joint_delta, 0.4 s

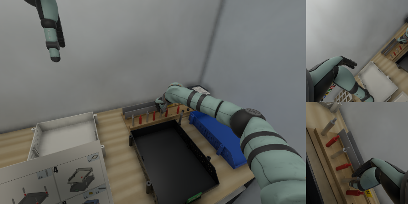R joints 69 61 -59 68 81 -57 23, 673 -377 77, 5 -22 -97, 97 25 0, 6, tips 13 28 105, 18 48 106, 3 45 105. L joints 146 44 -88 83 138 -106 103, 467 -3 479, -1 0 -100, -100 0 1, 81, tips 13 10 103, 18 -89 104, 3 -90 105. Torso joints 227. Base. Head -26 26. Camera 154 -42 549, 73 -39 -56, -44 -90 6

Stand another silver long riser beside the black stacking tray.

R522517509516526461508494t500508498i500495499m501496498 B500500500
